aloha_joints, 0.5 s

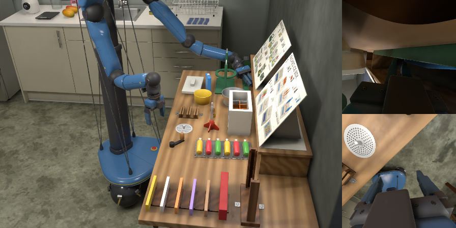R joints 4 16 98 0 -113 -4, 519 -249 76, 0 0 -100, 0 -100 0, 94. L joints 39 32 42 70 -57 84, 670 462 36, 84 -33 -43, 39 92 5, 14. Torso joints 722. Base. Camera 1618 -1341 1063, -57 63 -53, 75 66 -3
[0.672, 0.552, 0.733, 1.219, -0.988, 1.458, 0.15, 0.074, 0.276, 1.703, 0.000, -1.979, -0.074, 1.00, 0.722, 0.000, 0.000, 0.000]

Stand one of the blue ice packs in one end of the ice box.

[0.715, 0.547, 0.734, 1.209, -1.026, 1.448, 0.15, 0.073, 0.278, 1.700, -0.001, -1.979, -0.073, 1.00, 0.721, 0.000, 0.000, 0.000]
